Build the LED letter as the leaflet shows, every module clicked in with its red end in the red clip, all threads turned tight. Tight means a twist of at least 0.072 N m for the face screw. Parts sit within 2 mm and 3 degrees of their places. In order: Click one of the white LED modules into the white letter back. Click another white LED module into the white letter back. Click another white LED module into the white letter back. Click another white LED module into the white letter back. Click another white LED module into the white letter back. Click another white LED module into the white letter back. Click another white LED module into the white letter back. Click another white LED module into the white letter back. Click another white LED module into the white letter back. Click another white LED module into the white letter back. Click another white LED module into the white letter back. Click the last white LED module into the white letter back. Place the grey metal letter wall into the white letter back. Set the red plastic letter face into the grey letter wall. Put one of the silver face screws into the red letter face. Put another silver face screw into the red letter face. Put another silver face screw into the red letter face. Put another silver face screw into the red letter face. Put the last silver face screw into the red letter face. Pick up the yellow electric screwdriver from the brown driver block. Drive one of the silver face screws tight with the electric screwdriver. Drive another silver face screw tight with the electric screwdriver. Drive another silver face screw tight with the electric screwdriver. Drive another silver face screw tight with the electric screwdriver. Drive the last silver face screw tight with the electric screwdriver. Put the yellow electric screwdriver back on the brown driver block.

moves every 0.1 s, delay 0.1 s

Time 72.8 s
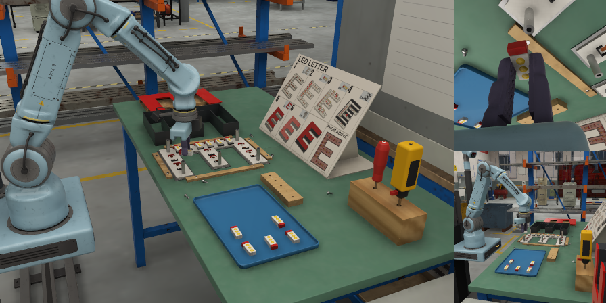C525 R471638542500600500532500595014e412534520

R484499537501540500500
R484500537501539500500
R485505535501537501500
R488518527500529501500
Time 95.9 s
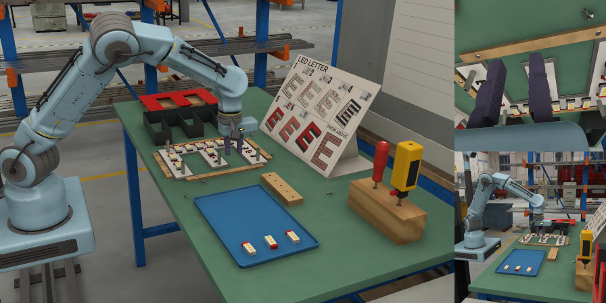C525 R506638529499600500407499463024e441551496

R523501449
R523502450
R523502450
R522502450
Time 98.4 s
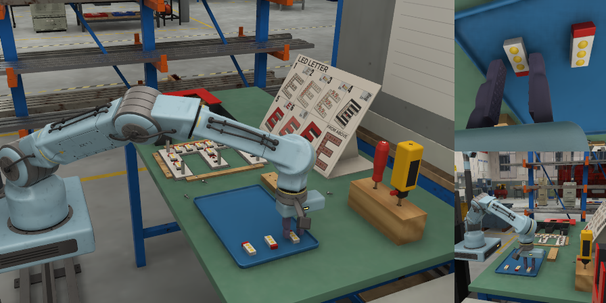C525 R537656461500600500407500463024e458584468

hold
hold
hold
R500500500500500500475
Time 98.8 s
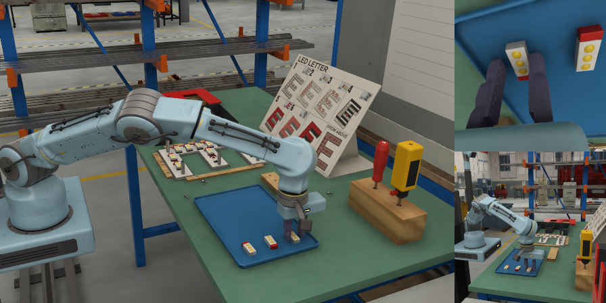C525 R537657462500600500407500463024e458585469

hold
hold
hold
hold
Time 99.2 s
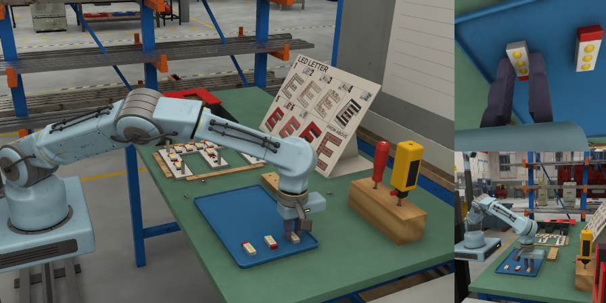C525 R537657462500600500407500463015e459585469

hold
hold
hold
R500486500
R499472501
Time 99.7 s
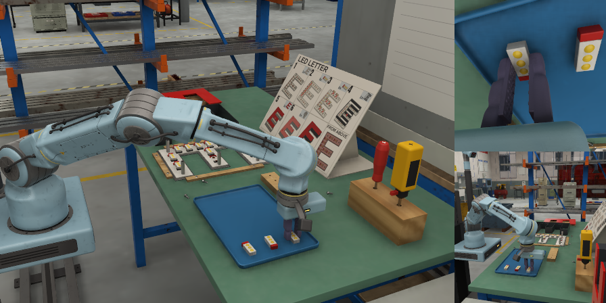C525 R537656462500600500407500463014e458584469

R495462509
R491463519
R486473532
R481486543
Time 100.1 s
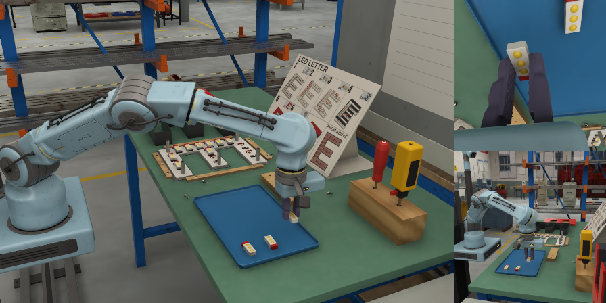C525 R535641467500600500407500463014e453573473

R478496548
R478498547
R477498549e487479514
R477498549500499500500
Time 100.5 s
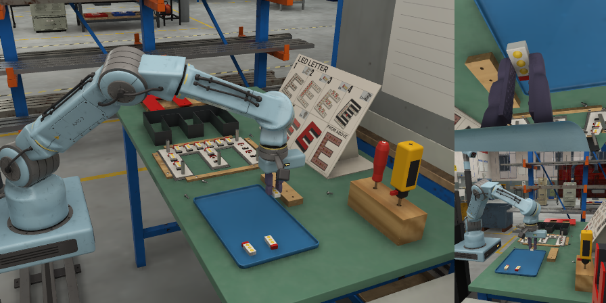C525 R525639488500600500407500463014e447562480

R478499547
R478499548
R478499549
R478498547
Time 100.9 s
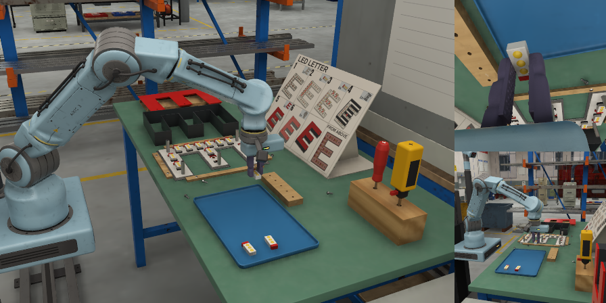C525 R516638509500600500407500462014e443555489

R478498549
R478498549
R477499549
R478499548
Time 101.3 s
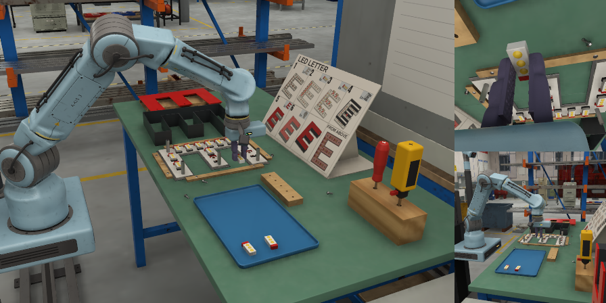C525 R506637530500600500407500462014e440550498

R478498548e497496519
R478499548
R478501546
R479505544501499500500
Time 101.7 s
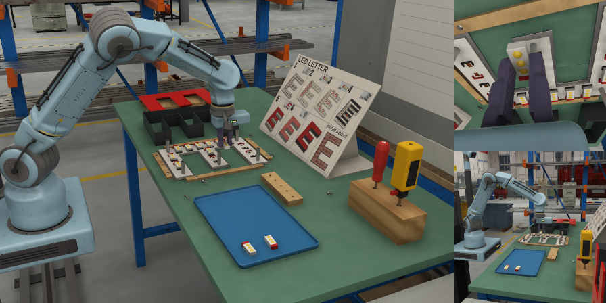C525 R497637551500600500407500462014e438549508

R486517532
R493529517
R498532506
R499526501
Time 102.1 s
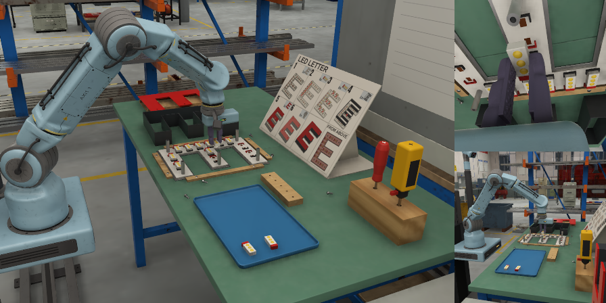C525 R491646562500600500408500462014e442552513

R499515500
hold
hold
R501500500
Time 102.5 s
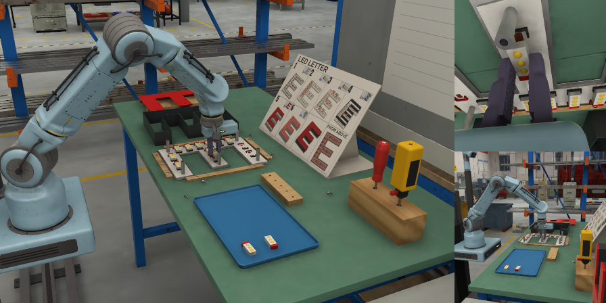C525 R491651563500600500408500462014e444554514

R501501500
R501504500
R501507500499500501500
R500506500
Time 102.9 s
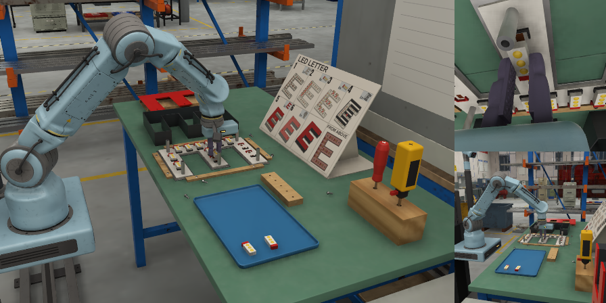C525 R491652563500600500408500462014e445555514

R500504500
R500504500
R500505500
R500505500
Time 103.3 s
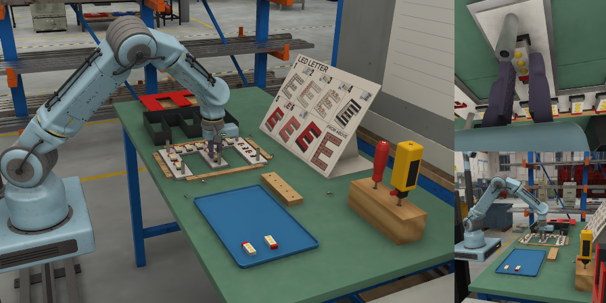C525 R491655563499600499408499462014e446556515

R500505500
R500507500
R500509500
hold
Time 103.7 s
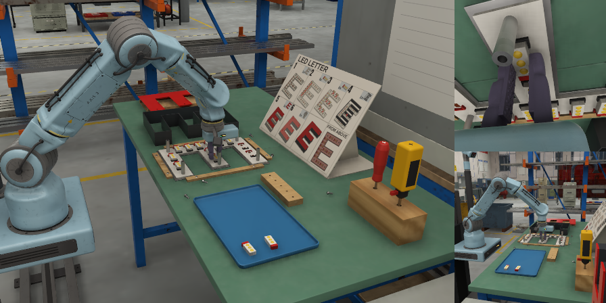C525 R491655563500600500408500462014e446556515

hold
R500505500
R500503500500500501510
R500502500500500500504
R501501500
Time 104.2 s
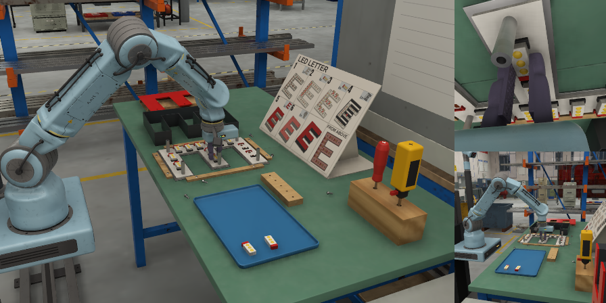C525 R491656563499600500408499462022e446556515

hold
hold
hold
hold
R500487500
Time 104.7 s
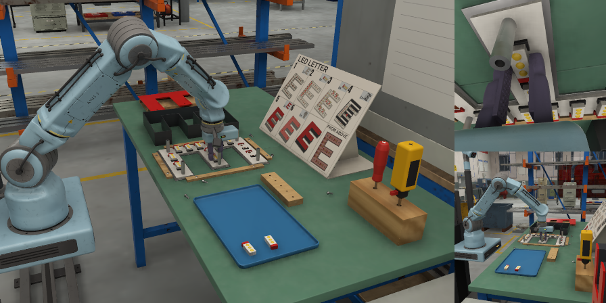C525 R491656563500600500408500462018e446556515

R499473499500500500506
R499460496
R501458489
R505470473
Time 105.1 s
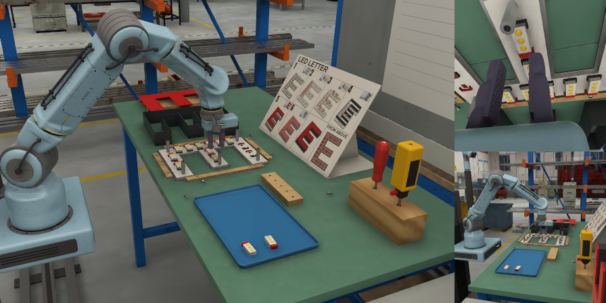C525 R491641560500600500408500462024e439549512

R508486458
R510497450
R510500449500499500500e495498472
R509502448e496500472
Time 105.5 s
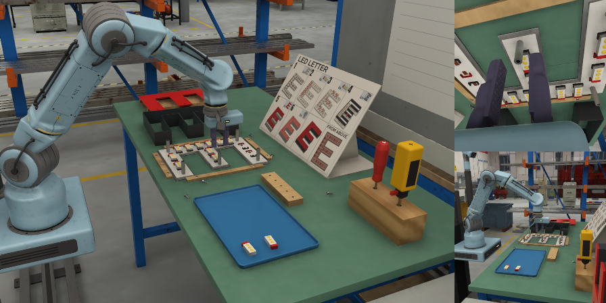C525 R495637541500600500408500461024e435546501

R509503447e496500474
R509502449499499500500e496501476
R510502450
R510502449500499500500
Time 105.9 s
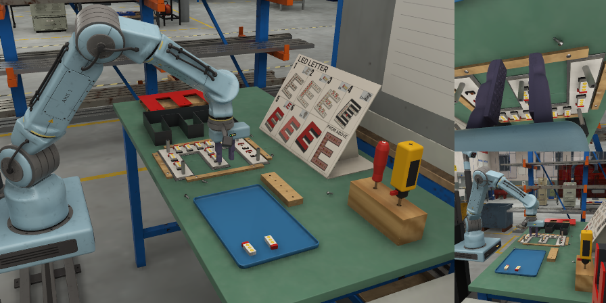C525 R499638518500600500408500460024e433547490

R509501450
R509502449
R510502448
R510502449500499500500
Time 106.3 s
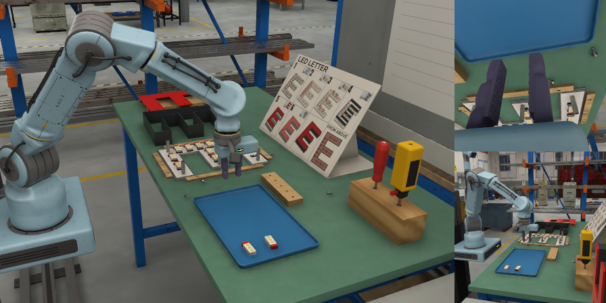C525 R503639493500600500409500459024e432549480

R509502450
R509502449
R510502449499499500500
R510501449
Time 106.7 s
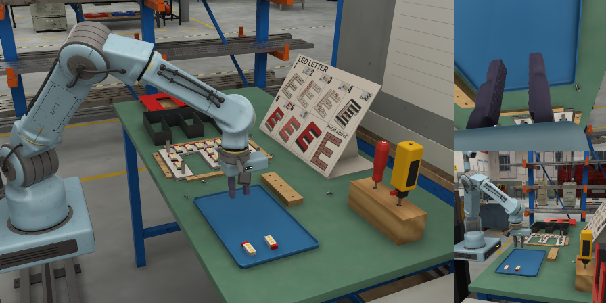C525 R507640474500600500409500458024e433553471

R509502449
R508506451
R508511456500499500500e506520476
R506517471
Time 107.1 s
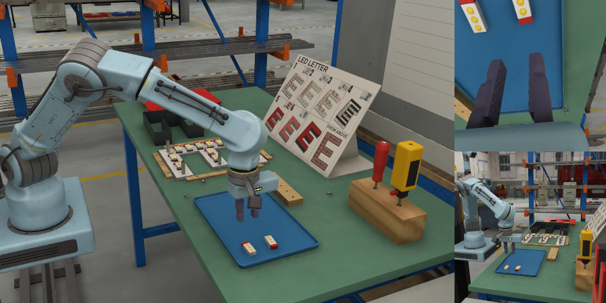C525 R511642453500600500410500457024e435561462

R503520485
R502513496
hold
R500500500
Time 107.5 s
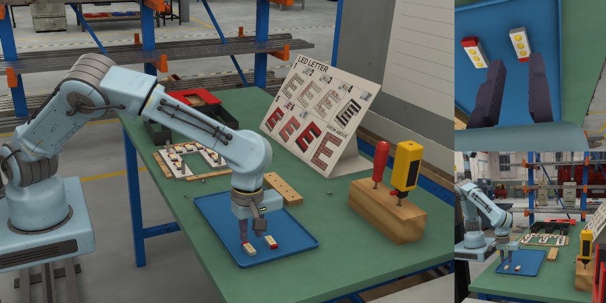C525 R511648449500600500410500457024e437565459

hold
R500502500
R499510503
R498518505
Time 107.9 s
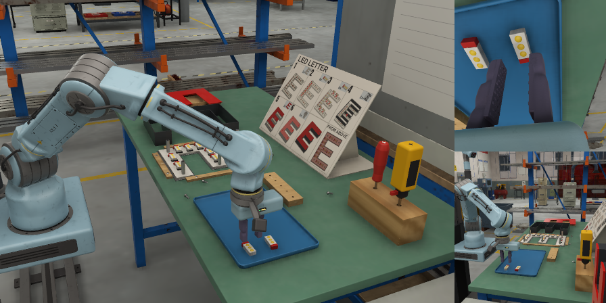C525 R511650449500600500410500457024e437565458

R498519504
R499516501
R501509501
R503503501
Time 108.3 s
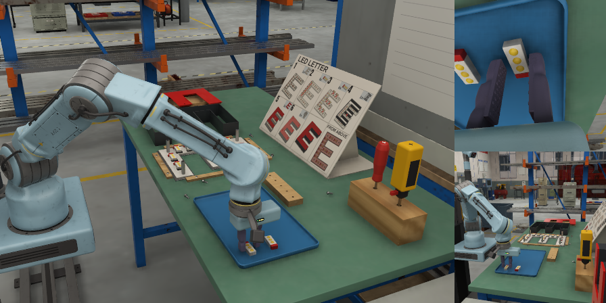C525 R511656450500600500410500457024e439567458

hold
hold
R500500500500499500475
hold
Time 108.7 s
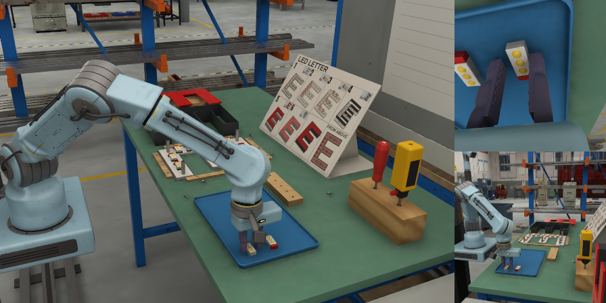C525 R511656450500600500410500456024e439567458

hold
hold
hold
hold
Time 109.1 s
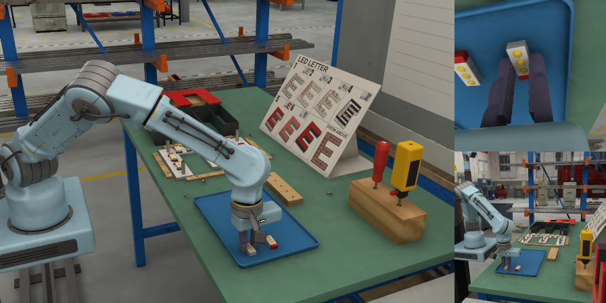C525 R511656450500600500410500456014e439567458

hold
hold
R500486500
R500472502
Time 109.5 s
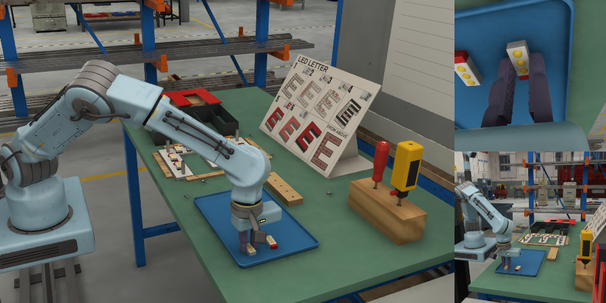C525 R512654450500600500410500456014e439566458

R499463511
R500463522500501500500
R501474537
R501487548
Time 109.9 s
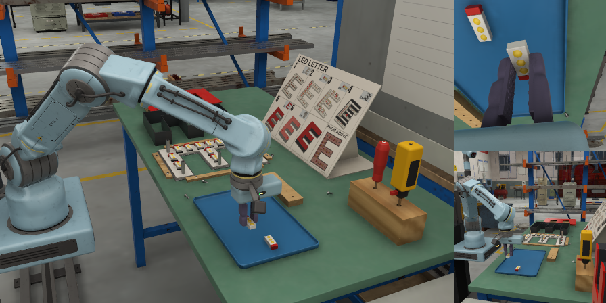C525 R512640460500600500410500457014e436559465

R500496553
R500498554
R501499555501501500500
R501499554
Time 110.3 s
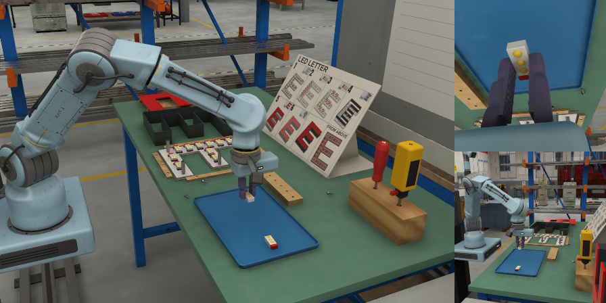C525 R512638486500600500409500458014e437555475

R500499555e507497521
R500499555e507498521
R501499554e508499524
R501499554500501500500e509500525
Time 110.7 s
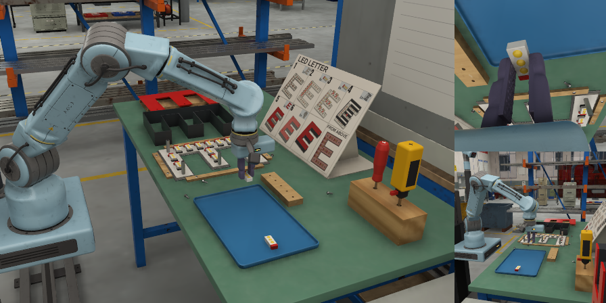C525 R512638506500600500409500458014e440554485

R501499555
R501499553
R501499553
R500499553500501500500
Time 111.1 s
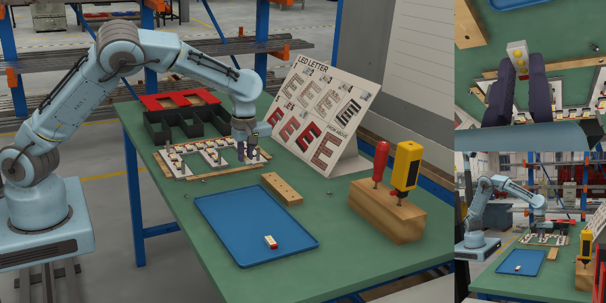C525 R513638530500600500409500459014e445555497

R500499554
R500498555
R501498554501501499500
R501499553
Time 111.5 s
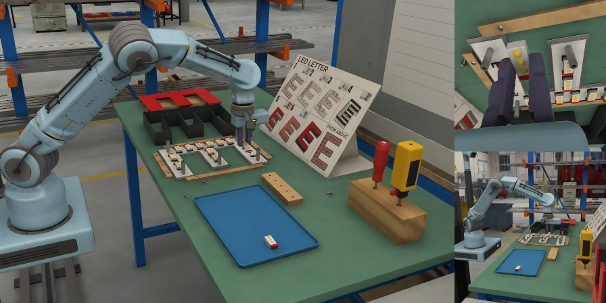C525 R513637553500600500408500460014e449558511

R501499554
R501500554
R500501552
R500505548500501500500e509521532
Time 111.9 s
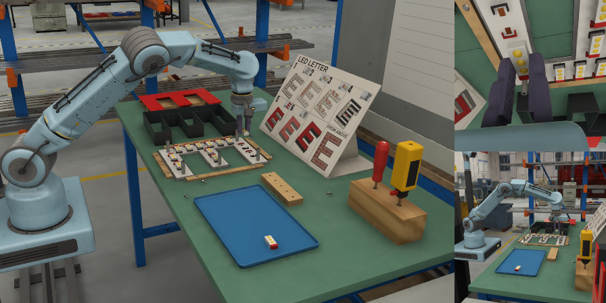C525 R513637576500600500408500460014e452564526

R501518536
R501530519
R500532507
R500527502
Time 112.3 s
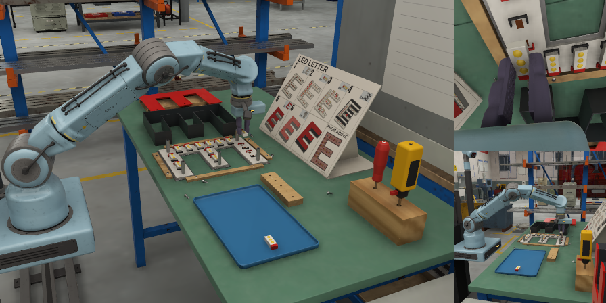C525 R514648587500600500408500461014e457573533

R500515500
R500505499
hold
hold
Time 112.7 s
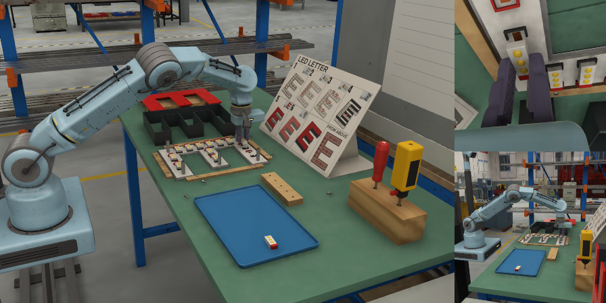C525 R514651587500600500408500461014e458574533

R501504500500500501500
R502507500499500501500
R502507500
R500504500
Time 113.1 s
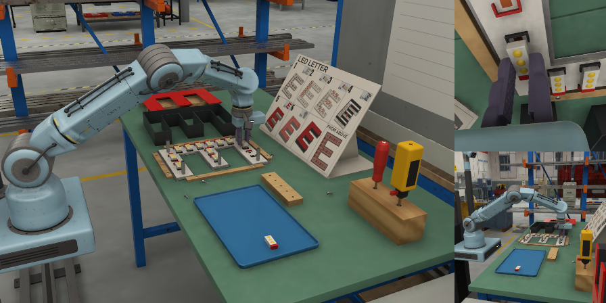C525 R514654587499600499408499461014e458576534

R500504500
R500505500
R500505500
R500505500
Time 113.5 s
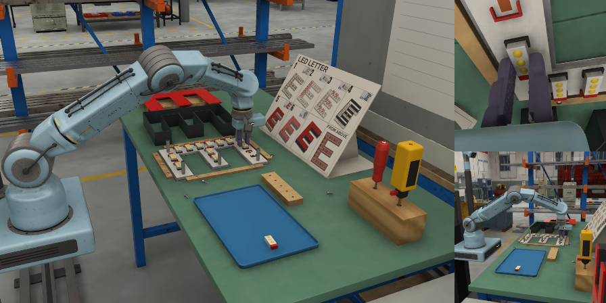C525 R514655587500600499408499461014e459576534

R500507500
R500509500
R500510500500500501500
hold
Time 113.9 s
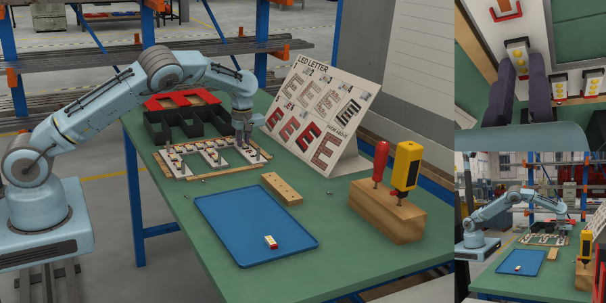C525 R514655587500600499408500461014e459576534

hold
R500506500
R500503500500500501510
R500503500500500501504
hold
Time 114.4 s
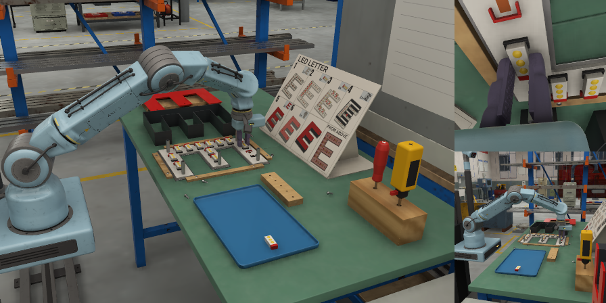C525 R514656587499600499408499461018e459577534

hold
hold
R501500500
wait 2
R500487499
R499472498500500500506
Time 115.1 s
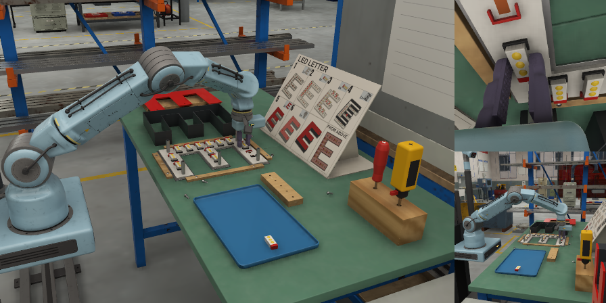C525 R514654587499600499408498461018e459576534

R499458495
R500457488
R503469471500501500500
R504488455
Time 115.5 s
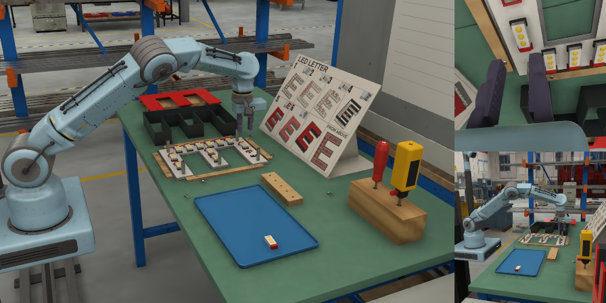C525 R514638581499600499408499462024e454568530

R505498447500501500500e496485462
R504501447
R504502446500501500500
R504502445
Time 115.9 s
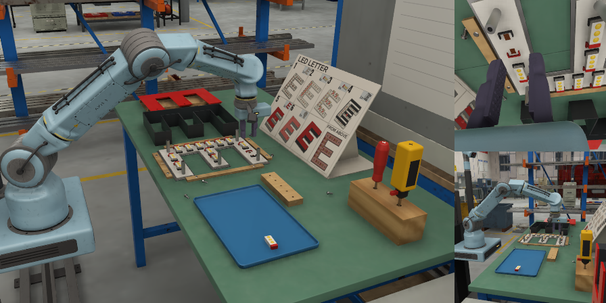C525 R516638554499600500407499463024e452562514

R504501446500501500500
R505502447
R505502446500501500500
R504501447500501500500
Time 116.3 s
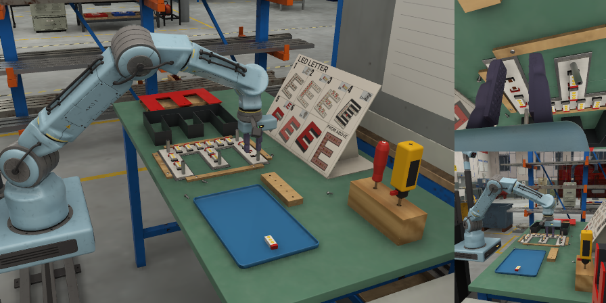C525 R518639531499600500407499464024e449559501

R504501448500501500500
R505501446e495501471
R505502447500501500500e496502472
R504502447e496503474
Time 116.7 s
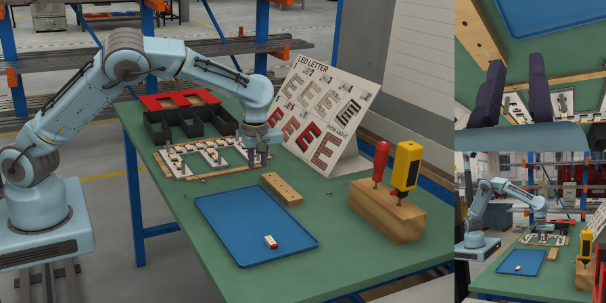C525 R520639510500600500406500465024e447558489

R504502447499501500500e496504476
R505502446
R505501446500501500500
R504501446
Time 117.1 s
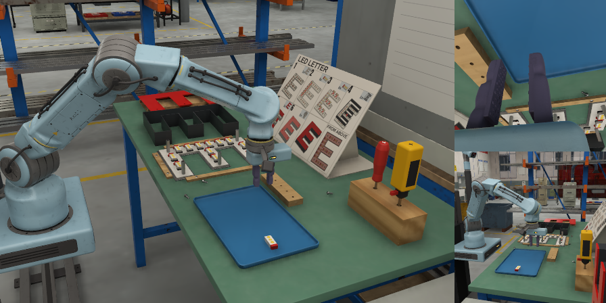C525 R522640487499600500406499466024e445561478

R504502447500501500500
R505503446
R505505448500501499500
R504509452
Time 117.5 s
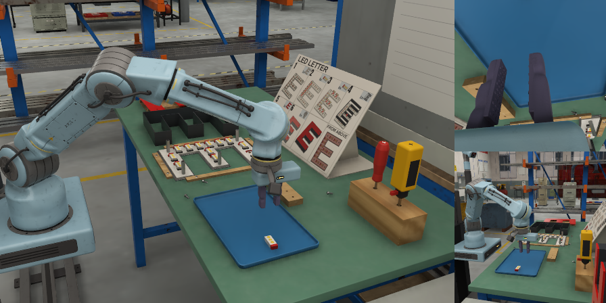C525 R523641464500600500405500468024e445566469

R502516467500501500500
R501520482
R501514494
hold
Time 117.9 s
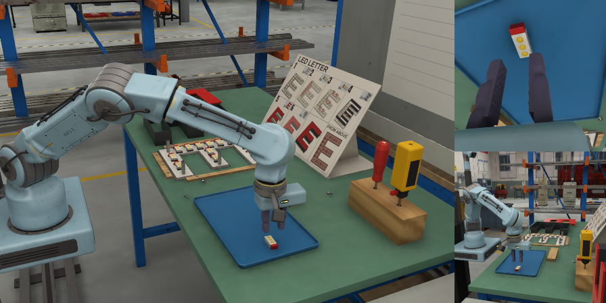C525 R524648455500600501405500469024e447571464

hold
hold
R500510502500499500500
R499520504500498500500
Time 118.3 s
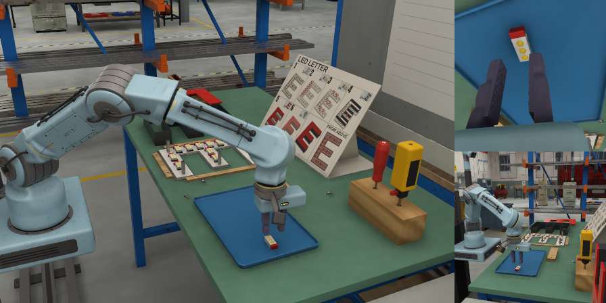C525 R524649455500600500405500468024e447571464

R499521503500498500500
R499515502
R501508501
R502503501
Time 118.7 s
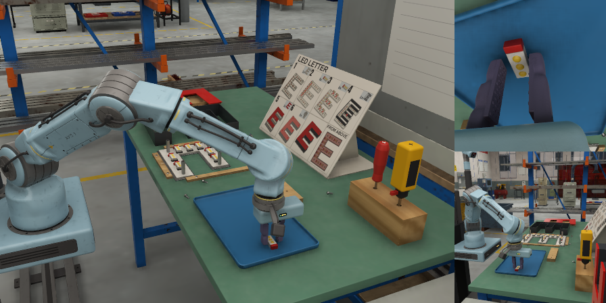C525 R524656456500600500406500466024e448574463

R502500501
R501500500
hold
R500500500500500500475
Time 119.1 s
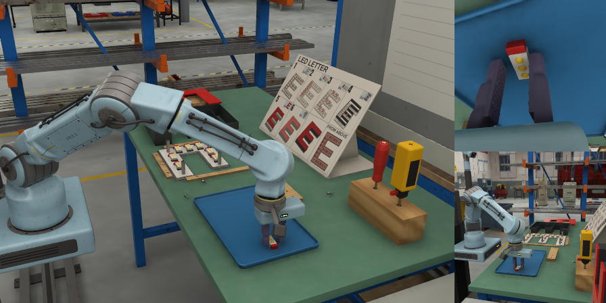C525 R524656456500600500406500466024e449574463

hold
R500500500
hold
hold
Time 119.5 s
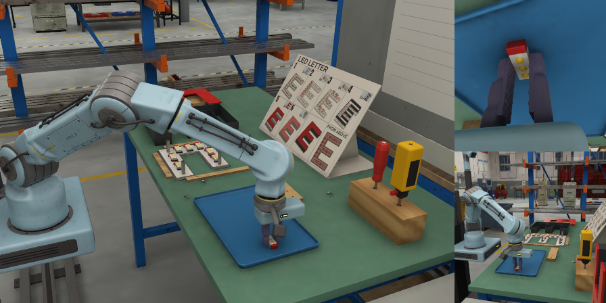C525 R524656456500600500406500466015e449574463

hold
hold
hold
R500486500
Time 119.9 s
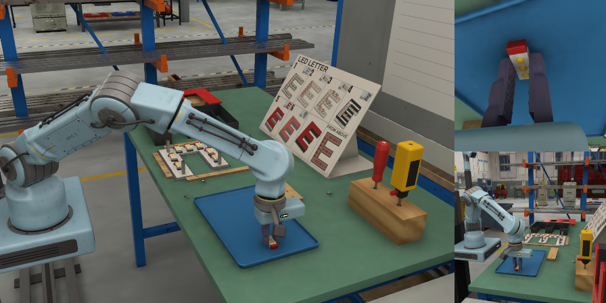C525 R524656456500600500406500466014e449574463

R500471502500501500500e493489503
R499461512500509500500e492483510
R499464524500518500500e495479520
R500475539500528500500e499478534
